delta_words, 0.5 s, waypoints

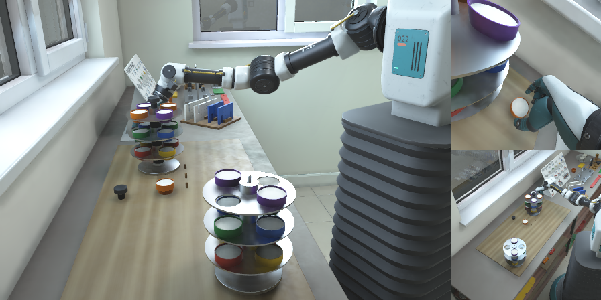R -268 440 1262, 5 98 -17, -96 0 -29, 41, tips 15 8 124, 15 85 125, 6 43 74, -10 40 66, -21 39 59. Base. Camera 504, 0 36 93, 100 1 0

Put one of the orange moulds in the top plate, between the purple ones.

R left 1 down 22 close 10t500505500i500491500m500500499r500500500l500500500 B500500500
